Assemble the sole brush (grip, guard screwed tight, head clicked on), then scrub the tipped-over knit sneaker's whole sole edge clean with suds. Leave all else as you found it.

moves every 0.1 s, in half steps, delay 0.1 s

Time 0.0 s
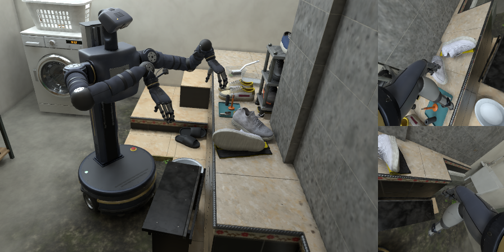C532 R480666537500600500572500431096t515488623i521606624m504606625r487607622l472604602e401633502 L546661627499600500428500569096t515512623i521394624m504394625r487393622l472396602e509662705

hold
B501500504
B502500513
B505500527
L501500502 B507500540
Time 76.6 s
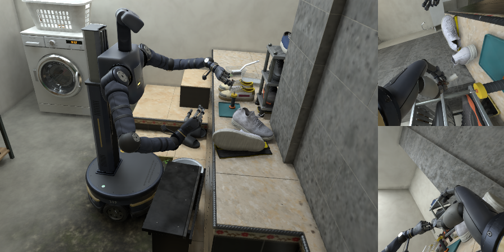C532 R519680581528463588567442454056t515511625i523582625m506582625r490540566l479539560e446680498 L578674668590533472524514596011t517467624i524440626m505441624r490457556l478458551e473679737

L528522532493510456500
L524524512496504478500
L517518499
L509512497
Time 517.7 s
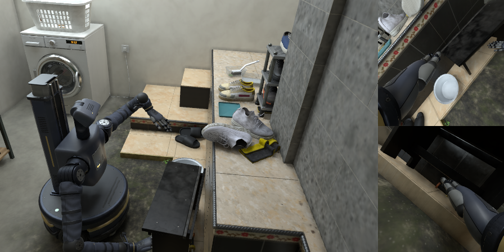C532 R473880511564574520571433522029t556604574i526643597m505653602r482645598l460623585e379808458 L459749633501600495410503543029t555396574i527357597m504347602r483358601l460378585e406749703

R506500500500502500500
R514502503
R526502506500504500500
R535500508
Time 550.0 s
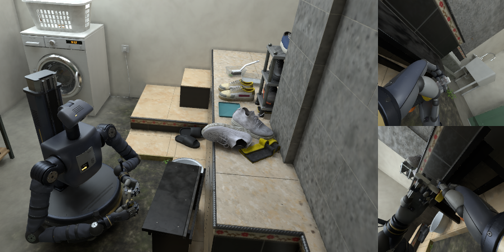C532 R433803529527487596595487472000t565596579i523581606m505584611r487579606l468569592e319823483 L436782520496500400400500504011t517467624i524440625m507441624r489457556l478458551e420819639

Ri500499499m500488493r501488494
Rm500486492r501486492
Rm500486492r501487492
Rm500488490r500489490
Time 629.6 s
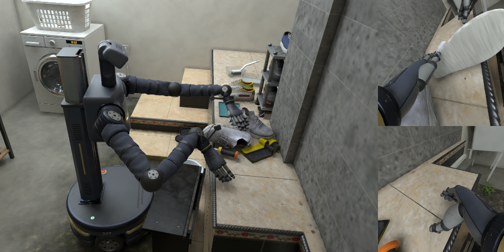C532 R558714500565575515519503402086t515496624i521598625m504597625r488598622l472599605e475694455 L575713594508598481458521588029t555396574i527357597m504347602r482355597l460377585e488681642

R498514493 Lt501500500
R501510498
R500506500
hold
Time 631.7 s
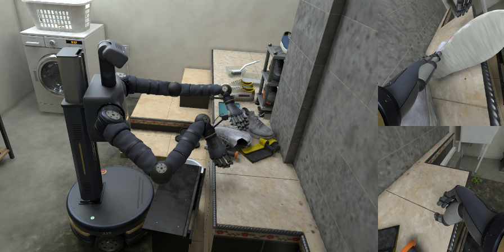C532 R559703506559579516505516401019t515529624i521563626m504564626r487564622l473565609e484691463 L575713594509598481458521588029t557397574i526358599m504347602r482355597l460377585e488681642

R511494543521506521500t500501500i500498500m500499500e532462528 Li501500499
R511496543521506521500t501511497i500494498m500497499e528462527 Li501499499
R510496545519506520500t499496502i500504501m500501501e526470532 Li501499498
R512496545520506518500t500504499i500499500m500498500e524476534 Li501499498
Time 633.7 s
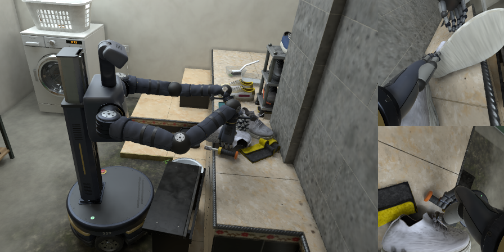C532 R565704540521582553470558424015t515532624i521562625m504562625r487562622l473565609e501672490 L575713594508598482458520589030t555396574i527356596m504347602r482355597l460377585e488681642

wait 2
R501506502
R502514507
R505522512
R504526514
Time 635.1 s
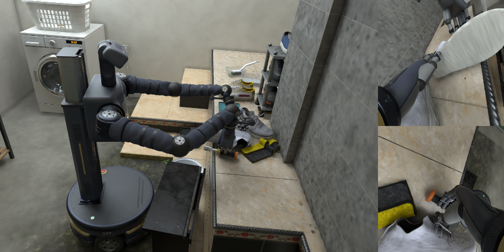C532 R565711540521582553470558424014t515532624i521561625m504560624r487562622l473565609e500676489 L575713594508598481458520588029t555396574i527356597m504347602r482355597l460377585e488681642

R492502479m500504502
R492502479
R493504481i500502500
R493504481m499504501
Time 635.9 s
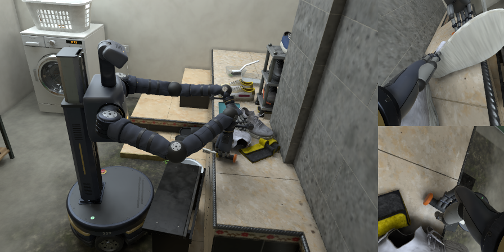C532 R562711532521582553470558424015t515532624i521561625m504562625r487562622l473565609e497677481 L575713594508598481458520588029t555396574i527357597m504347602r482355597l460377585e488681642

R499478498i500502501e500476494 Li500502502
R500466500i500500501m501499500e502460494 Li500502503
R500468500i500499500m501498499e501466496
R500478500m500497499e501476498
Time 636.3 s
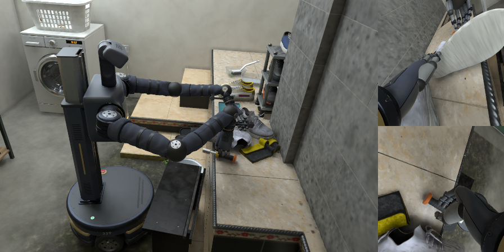C532 R561707531521582553470558424018t515532624i521564626m504565626r487562622l473565609e497673479 L575713594508598481458521588029t555396574i527357597m504347602r482355597l460377585e488681642

R502488499i500499499 Li500502502
Rm500499500 Li500501501
Li500501501
R499500502
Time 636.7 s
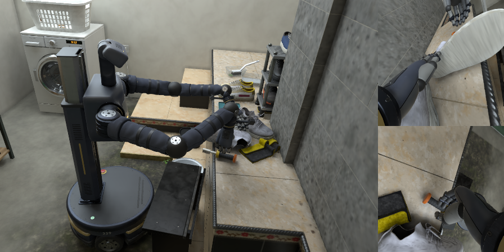C532 R561704531521582553469558424015t515531624i521562625m504562625r487562622l473565609e497670479 L575713594509598481458521588029t555396574i527357597m504347602r482355597l460377585e488680642

hold
hold
R501506502500498500500
R504512507
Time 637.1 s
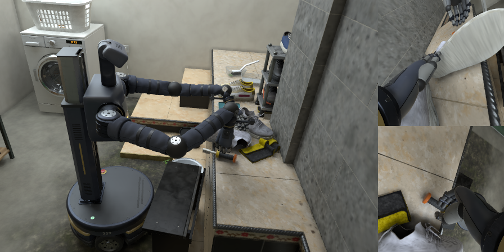C532 R561704531521582553470558424015t515531624i521562625m504562625r487562622l473565609e497670479 L575713594508598481458521588030t555396574i527356597m504347602r482355597l460377585e488680642

R509520513498496499500
R510526515498494499500
R507526510500494500500
R503520505
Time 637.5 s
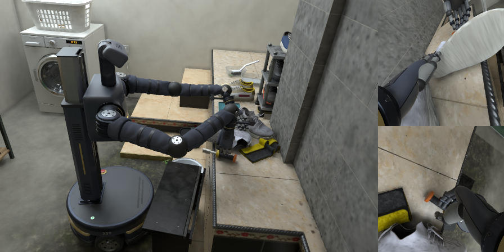C532 R563708534520582553472557423015t515531624i521562625m504562625r487562622l473565609e498671482 L575713594508598481458521588030t555396574i527356597m504347602r482355597l460377585e488680642

R501512498
R498506493
R496504486
R493502481
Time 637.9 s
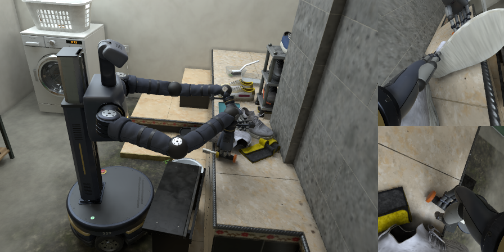C532 R563711534519582554473557422015t515531624i521562625m504561625r487562622l473565609e498673481 L575713594508598481458521588029t555396574i527356597m504347602r482355597l460377585e488680642

R495500482
R499500487m500502501 Li500502502
R505496495i499501501
R513494499
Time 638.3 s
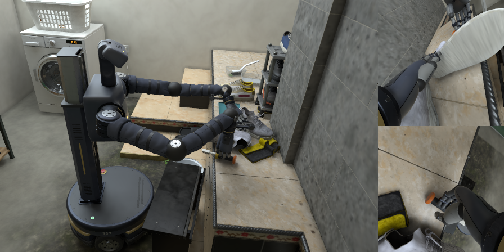C532 R562711530519582554473557423015t515531624i521561625m504562625r487562622l473565609e497673479 L575713594508598481458520588029t555396574i527356597m504347602r482355597l460377585e488680642

R521496498
R526500495i500499500
R527500493m500500499
R527500491
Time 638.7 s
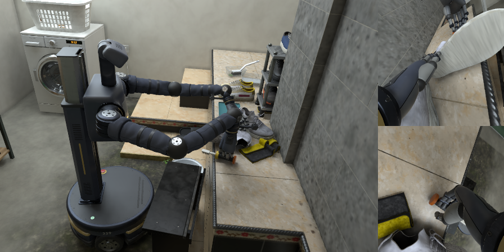C532 R566710529519582554473557423016t515531624i520562626m504562626r487562622l473565609e498672482 L575713594508598481458521588029t555396574i527357597m504347602r482355597l460377585e488680642

R530500490
R528500489
R518496495
R509490498i501501499
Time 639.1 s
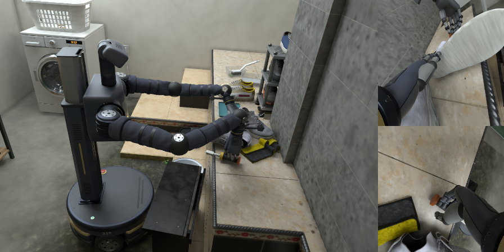C532 R572710527519582554473557423015t515531624i521561626m504562625r487562622l473565609e500670486 L575713594508598481458520588029t555396574i527357597m504347602r482355597l460377585e488680642

R495480503
R484472504
R482470505
R486476504i500500501
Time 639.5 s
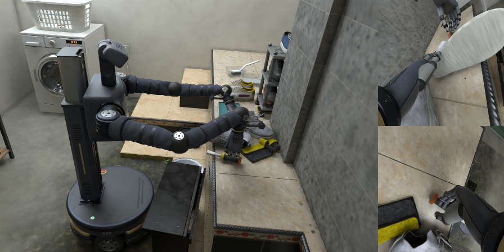C532 R572706528519582554473557422016t515531624i521562625m504562625r487562622l473565609e500669486 L575713594508598481458521588029t555396574i527357597m504347602r482355597l460377585e488680642

R493486502
hold
hold
hold
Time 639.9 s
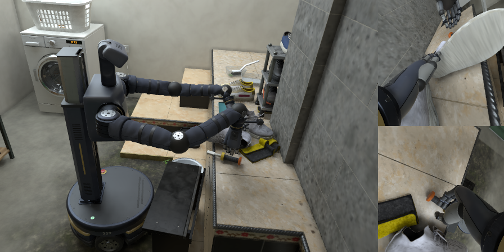C532 R570703528519582554473557423016t515531624i521562626m504562625r487562622l473565609e500668485 L575713594508598481458521588029t555396574i527357597m504347602r482355597l460377585e488680642

R493500502497498503500t500492500i500508500m500508501r500509500l500509500
R484500506493496509500t500490500i500510500m500510501r500511500l500510500e503490505
R470500510492496514500e502482507 Le502500499
R457502513488496519500m500504500e504478509
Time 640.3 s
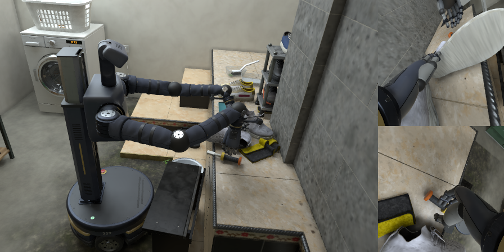C532 R567703529515584552472554420031t515524624i521570626m504570626r487571622l473573609e500667486 L575713594508598481458521588029t555396574i527357597m504347602r482355597l460377585e488680642

R450502515485494523500e504476514
R448502516483492524500e502468515
R448508516482492526500e504460522
R451512513485494525500e501458519
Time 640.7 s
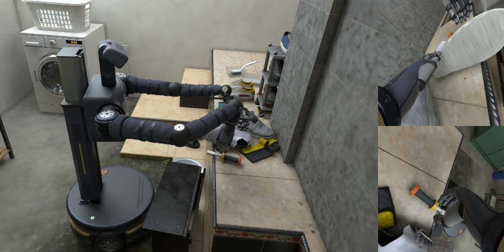C532 R556704532498591542468539413036t515522624i521572626m504573626r487573622l473574609e500661488 L575713594508598481458520588029t555396574i527357597m504347602r482355597l460377585e488681642

R460516507492496514500e499470504
R472520504498498506500e495482490
R479524500e494488486
R481524501e495488488
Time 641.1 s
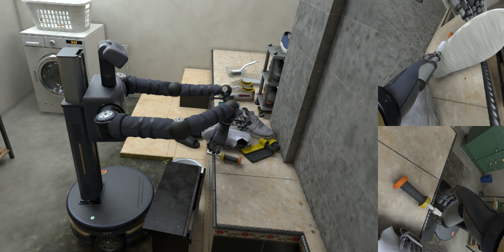C532 R547708533488592536467531411036t515522624i521572626m504573626r487573622l473574609e500654489 L575713594508598481458520588029t555396574i527357597m504347602r482355597l460377585e488681642

R487518502e496490493
R491510502e499492498
R498504499
hold
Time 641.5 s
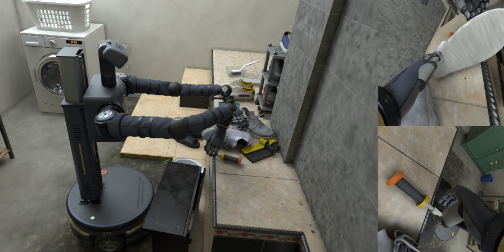C532 R545711533488592536467531411036t515522624i521572626m504573626r487573622l473574609e499652487 L575713594508598481458520588029t555396574i527357597m504347602r482355597l460377585e488681642

hold
hold
R497506503t500502500i500498500m500499500r500495500l500495500
R496512505500502500500t501512498i499493499m500496499e501494504
R496516507500504500500t500504500i500496500m500496500r500497500l500497500e499492504
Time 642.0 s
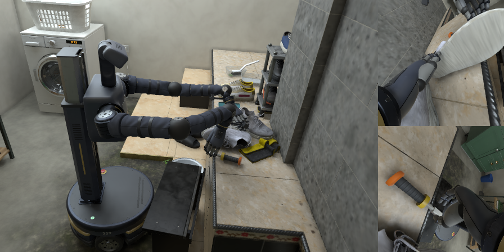C532 R544712534488592537467531411034t515523624i521571626m504572626r487571622l472572609e499652487 L575713594508598481458520588029t555396574i527357597m504347602r482355597l460377585e488681642

R497518510500504500500t501511498i500494499m500496499r500499500l500499500e500496506
R496520507502504501500t502521493i500488496m500493498r500499500
R498516506t500497501i500501500m500499500
R499510504500500500500
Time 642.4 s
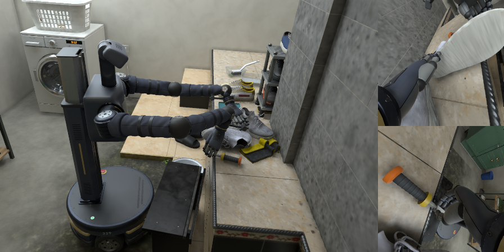C532 R544716535489592538464532412010t516538621i521562624m504565624r487568622l472570609e499652488 L575713594508598481458521588029t555396574i527357597m504347602r482355597l460377585e488681642

R499508504t499485504i500507502
Rt499491502i500502501
Rt499494501
Rt500501500i500495500m500496500r500496500l500496500
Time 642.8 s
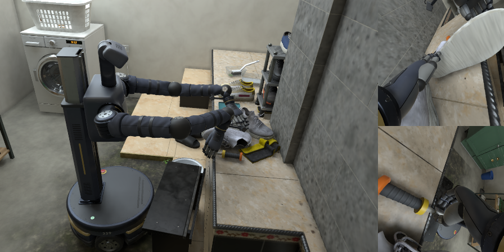C532 R543717536489592537464531412029t515523625i521568626m504567625r487568622l472570609e499653488 L575713594508598481458521588029t555396574i527357597m504347602r482355597l460377585e488681642

Rt500504499i500493500m500495500r500495500l500495500
Rt501505499i500493500m500495500r500495500l500495500
Ri500493499m500495500r500495500l500495500
Ri500493500m500495500r500495500l500495500
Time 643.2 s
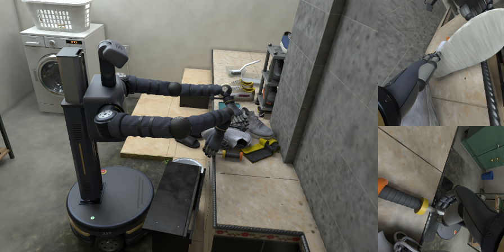C532 R543717536489592537464531412021t515526625i521561626m504563625r487563622l472565609e499653488 L575713594508598481458520588029t555396574i527357597m504347602r482355597l460377585e488681642

Rt500502500i500498500m500499500r500493500l500493500
Rt501519495i499492497m500497498
Rt502527491i499489495m500495497
Rt502518494i499492496m500497498
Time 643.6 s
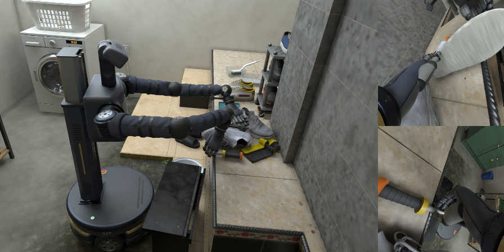C532 R543717536489592537464531412010t515533623i521556625m504559625r487555622l472557609e499653488 L575713594508598481458520588029t555396574i527357597m504347602r482355597l460377585e488681642

Rt502507498i500492497m500497499r500498500l500498500
Rt502500501i500495499m500499500
Rt502498501i500496499
Rm500501501
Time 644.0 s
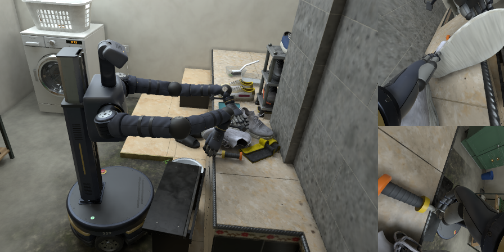C532 R543717536489592537465531412006t514535623i521555625m504557624r487553622l472556609e499652488 L575713594508598481458520588029t555396574i527357597m504347602r482355597l460377585e488681642

Rt502501500
Rt502504500i500498500m500499501r500498500l500498500
Rt501503500m500499500r500499500l500499500
R502502501t500501500i500499500
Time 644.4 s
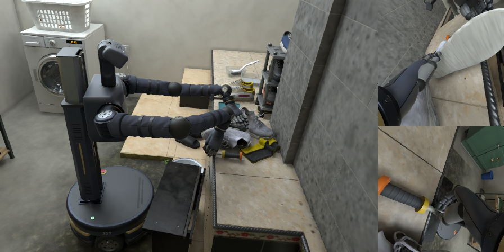C532 R543717536489592537465531412007t514534624i521554625m504557625r487552622l472554609e499652488 L575713594508598481458520588029t555396574i527357597m504347602r482355597l460377585e488681642

R502502501t500499499i500501499m500501499r500502500l500502500
R500500500t500497500i500502500m500503500r500504500l500504500
R500496500t501501500i500499500m500501500r500501500l500501500
R500494500t501500500i500501500m500501500r500501500l500501500 Li500502503
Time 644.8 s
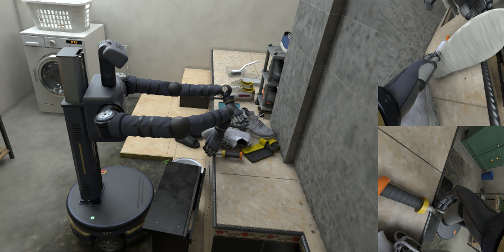C532 R544717536489592537464531412010t514532623i521555625m504559624r487555622l472557609e499652488 L575713594508598481458520588029t555396574i527357597m504347602r482355597l460377585e488681642

R500496500t500495500i500506500m500506500r500506500l500506500
R500496500t500491500i500514500m500509500r500514500l500512500
R500492500t501493501i500512501m500508501 Li501501501
R500484500t501498501r500508500l501508500e497480503
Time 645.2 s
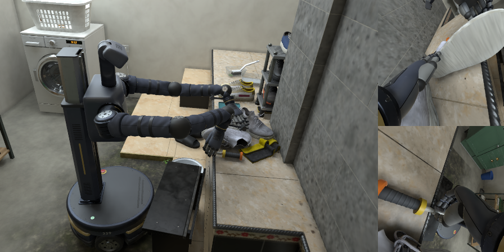C532 R544716536489592537465531412024t514526624i521564625m504565624r487564622l472565609e499652488 L575713594509598481458521588029t555396574i527357597m504347602r482355597l460377585e488681642

R501474498l501504500e495468505
R503464497e495470505 Li500501502
R509462496501500498500t500507500i500496500m500496500r500495500l500495500
R526466497507498491500i500495500m500495500l500495500 Li500502503
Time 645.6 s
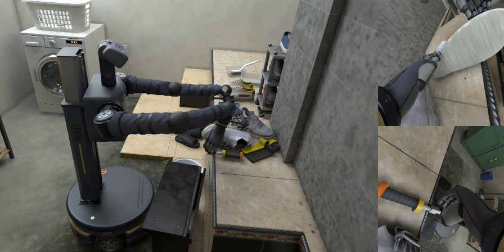C532 R544709535489592537464532412027t515525625i521568625m504568625r487568622l473570609e498647489 L575713594508598481458520588030t555396574i527356596m504347602r482355597l460377585e488680642

R542474498513494485500i500495500m500495500r500495500l500495500 Li500503504
R553482496514494481500t500504499m500499500 Li500504505
R557488498514494479500t501512496i500494498m500497499 Li500505506
R559490498514494479500t500499500i500499500m500499500 Li500501501
